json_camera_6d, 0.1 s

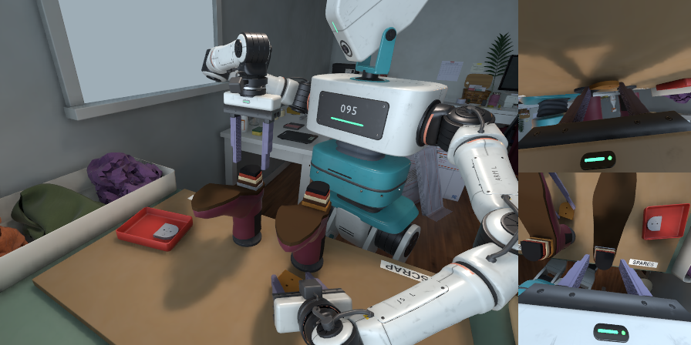R -21 -30 675, -3 90 44, -87 -23 43, 72. L 74 243 597, -11 5 99, -99 3 -12, 68. Base. Camera 522, 3 -90 -43
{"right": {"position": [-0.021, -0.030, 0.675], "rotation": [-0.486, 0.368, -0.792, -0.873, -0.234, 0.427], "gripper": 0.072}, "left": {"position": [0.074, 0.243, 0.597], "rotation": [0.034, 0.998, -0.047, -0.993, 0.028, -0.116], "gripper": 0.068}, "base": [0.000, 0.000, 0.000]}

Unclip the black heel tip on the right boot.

{"right": {"position": [-0.021, -0.019, 0.681], "rotation": [-0.486, 0.369, -0.792, -0.873, -0.234, 0.427], "gripper": 0.072}, "left": {"position": [0.079, 0.222, 0.585], "rotation": [0.034, 0.998, -0.051, -0.993, 0.028, -0.115], "gripper": 0.042}, "base": [0.000, 0.000, 0.000]}
